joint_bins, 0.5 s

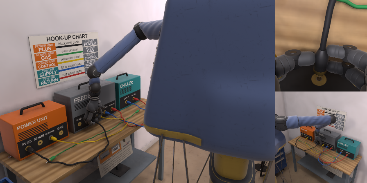R joints 89 48 -125 102 -52 -15 63, 724 -359 46, 13 -3 -99, 20 98 0, 16, tips 0 -20 158, 15 17 160, -15 19 160. Torso joints 869. Base. Camera -77 784 719, 36 -88 -31, -93 -38 -1

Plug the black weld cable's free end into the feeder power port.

128 126 129 122 128 131 125 1 128 128 128 128 128 128 128 128 128 128 128 128 128
